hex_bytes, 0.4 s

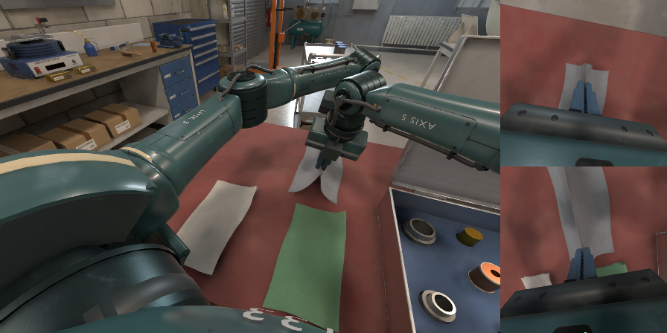R 180 325 395, 0 96 28, 92 12 -38, 2. L 251 325 562, -1 96 29, 91 13 -39, 2. Base. Head 43 40. Camera 419, 0 64 77, 100 0 0

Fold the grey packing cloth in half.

7FF5C56B89FC80588AF8C7F65C26BCA17809898F8D800800800800800
